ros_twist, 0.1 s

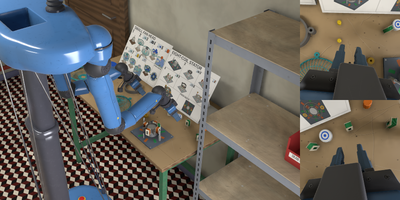R 573 -165 89, 49 -10 -87, -19 -98 0, 34. L 550 120 116, 54 -11 -83, -20 -98 0, 26. Base. Camera -591 -1430 1403, 50 65 -57, 79 -61 0

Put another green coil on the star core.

right_twist: {linear: {x: 0.186, y: -0.050, z: -0.050}, angular: {x: -0.01, y: 0.03, z: 0.51}}
right_gripper: {position: 0.034}
left_twist: {linear: {x: 0.000, y: 0.000, z: 0.000}, angular: {x: 0.00, y: 0.00, z: 0.00}}
left_gripper: {position: 0.026}
cmd_vel: {linear: {x: 0.000, y: 0.000}, angular: {z: 0.00}}
